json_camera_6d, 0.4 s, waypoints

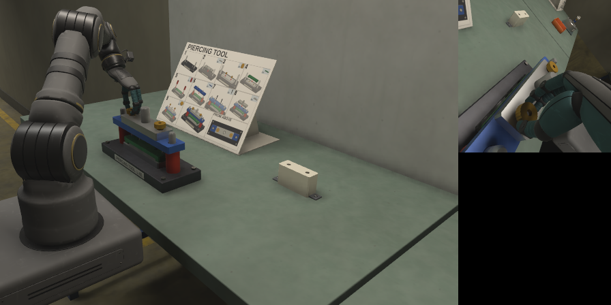R -270 -120 1152, -2 92 40, 68 30 -67, 23, tips 13 20 104, 20 56 106, 5 56 105. Base. Camera 500, 2 -92 -40
{"arm": {"position": [-0.270, -0.120, 1.152], "rotation": [0.732, -0.259, 0.631, 0.682, 0.300, -0.668], "gripper": 0.023, "thumb": [0.013, 0.020, 0.104], "index": [0.020, 0.056, 0.106], "middle": [0.005, 0.056, 0.105]}, "base": [0.000, 0.000, 0.000]}

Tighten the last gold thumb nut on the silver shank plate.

{"arm": {"position": [-0.273, -0.118, 1.154], "rotation": [0.595, -0.313, 0.740, 0.804, 0.247, -0.542], "gripper": 0.027, "thumb": [0.013, 0.018, 0.104], "index": [0.019, 0.059, 0.106], "middle": [0.005, 0.058, 0.105]}, "base": [0.000, 0.001, 0.000]}
